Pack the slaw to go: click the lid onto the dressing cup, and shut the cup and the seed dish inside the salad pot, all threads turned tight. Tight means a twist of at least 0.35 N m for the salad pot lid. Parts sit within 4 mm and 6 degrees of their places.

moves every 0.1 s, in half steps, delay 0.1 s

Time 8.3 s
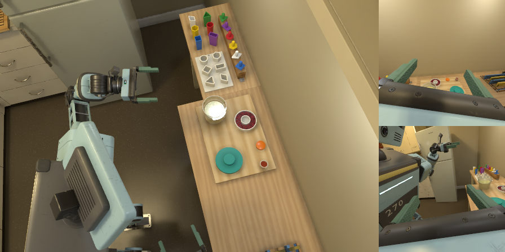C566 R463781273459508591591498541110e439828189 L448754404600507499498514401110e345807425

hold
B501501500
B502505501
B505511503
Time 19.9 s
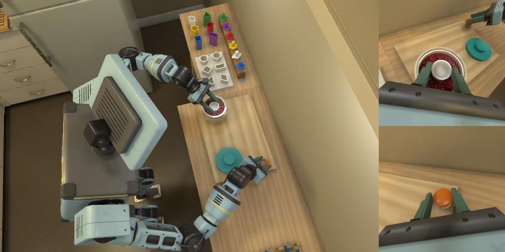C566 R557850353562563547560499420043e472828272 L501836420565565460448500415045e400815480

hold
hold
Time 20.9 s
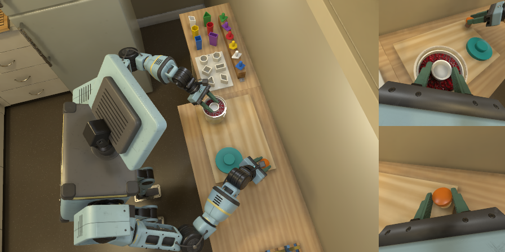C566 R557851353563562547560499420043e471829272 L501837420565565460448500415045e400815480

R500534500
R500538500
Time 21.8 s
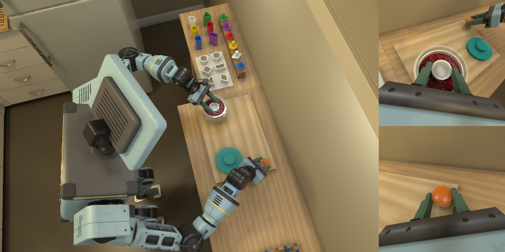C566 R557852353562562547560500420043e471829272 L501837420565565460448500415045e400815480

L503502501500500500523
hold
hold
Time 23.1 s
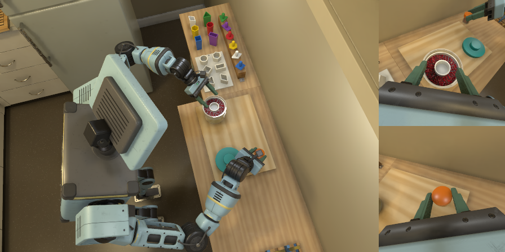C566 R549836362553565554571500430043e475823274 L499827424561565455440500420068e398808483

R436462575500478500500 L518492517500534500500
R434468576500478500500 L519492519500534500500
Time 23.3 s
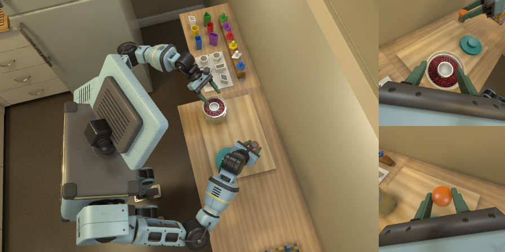C566 R541830372548565559578500437043e477820279 L501826427553565446429500430068e403810481

R433474579500478500500 L519494519500534500500
R434480580501478502500 L517494520500532500500
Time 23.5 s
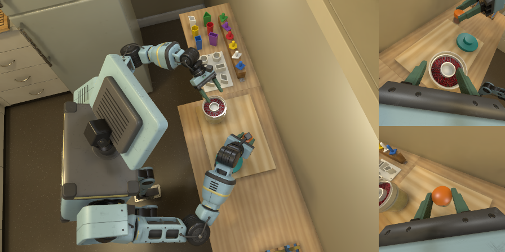C566 R536828378544565561581499442043e477820281 L503825428548565441422500437068e405811481

R434484580501480502500 L517496520500532500500
R432486581500480500500 L517498520500532500500
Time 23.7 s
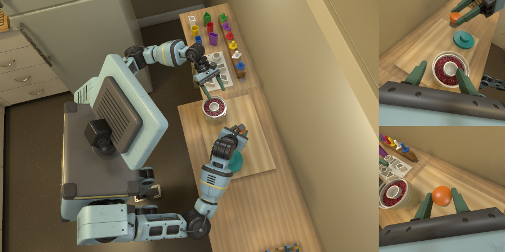C566 R527825389538565566587500450043e477818290 L505824431538565435414500449068e413812478

R432490581500478500500 L518500522500532500500
R439490573500480500500 L517500520500530500500
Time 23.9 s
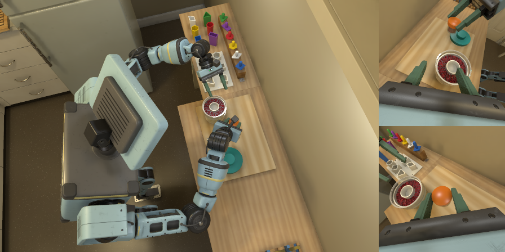C566 R521824396534565568589500455043e477817293 L507824433532565431409500458068e416812476

R452494559500484500500 L515502515503524501500
R469498539500490500500 L507504510503516501500
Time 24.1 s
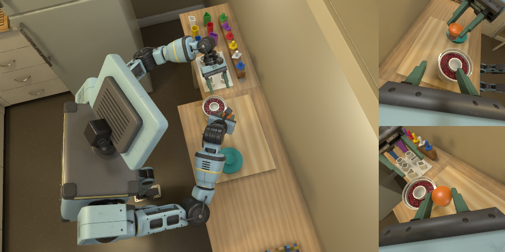C566 R515823404529566570593500462043e477816298 L509824435524565428405500468068e422812474

R484500517 L503502505
hold
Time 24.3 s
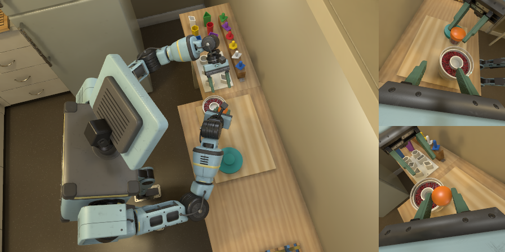C566 R511823409525566571594500466043e476815302 L510824436519566427403500475068e426811472

R500500500 L500500500500500500500
hold
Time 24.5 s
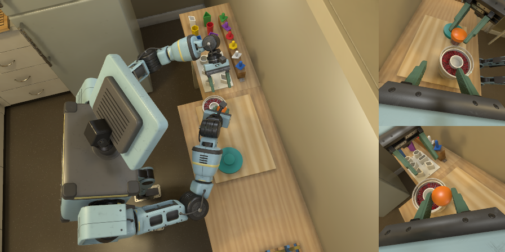C566 R510822409525566571594500466043e476815302 L510824436518566427403500476068e426811472

hold
hold
R487500518
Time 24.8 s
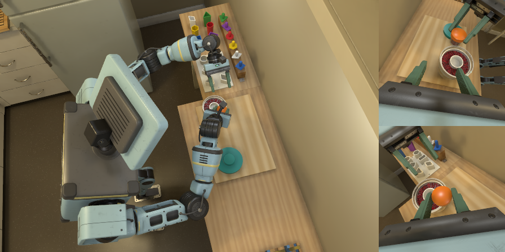C566 R511822409525566571594500466043e476815302 L510824436518566427403500476068e426811472

R474502536
R465510550
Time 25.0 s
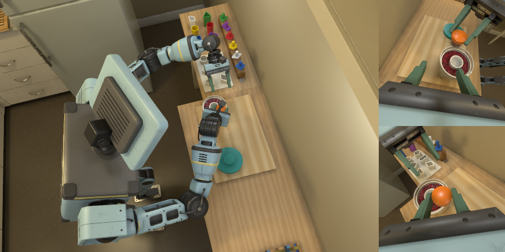C566 R509822412525566571594500466043e476815304 L510824436518566427403500475068e426811472

R465514550
R474516536
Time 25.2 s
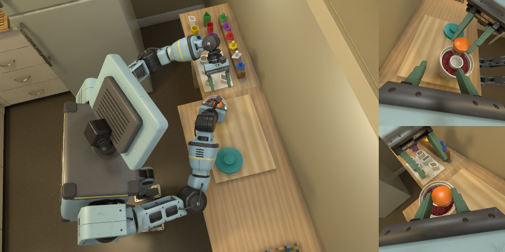C566 R505824417525566571594500466043e474815308 L510824436518566427403500475068e426811472

R485516519
R495518507
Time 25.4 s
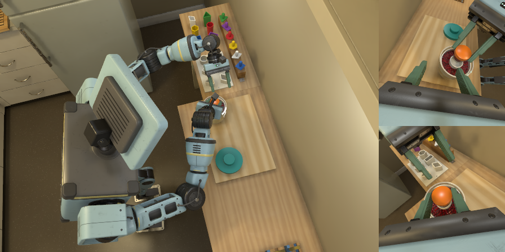C566 R503825421526566571594500466043e473815311 L510824436518566427403500475068e426811472

R499518503
R500522500
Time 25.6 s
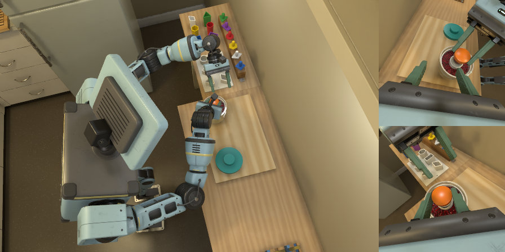C566 R502827421526566571594500466043e472816312 L510824436518566427403500475068e426811472

R500526500
R500526500
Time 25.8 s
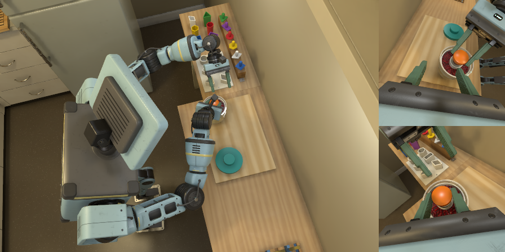C566 R502830421526566571594500466043e472817312 L510824436518566427403500475068e426811472

R499524498
R499514498
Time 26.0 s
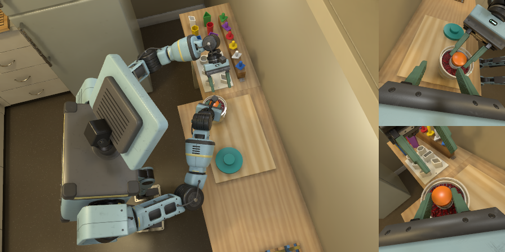C566 R502833421526566571594500466043e471819311 L510824436518566427403500475068e426811472

R500506500
hold
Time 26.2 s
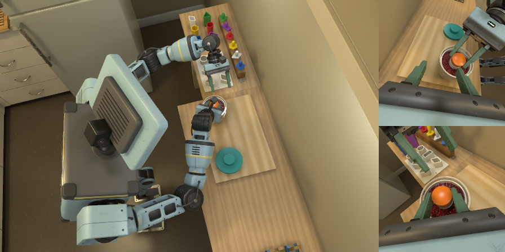C566 R502833421526565572594500466043e471819311 L510824436518566427403500475068e426811472

hold
R500500500500500500500
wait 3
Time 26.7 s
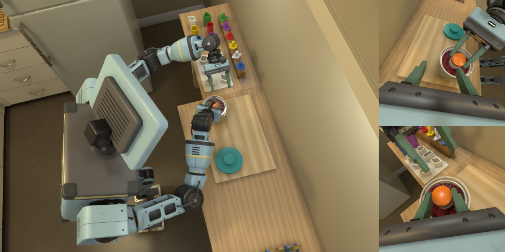C566 R502833421526565572594500466043e471819311 L510824436518566427403500475068e426811472

R500500500500500500525
hold
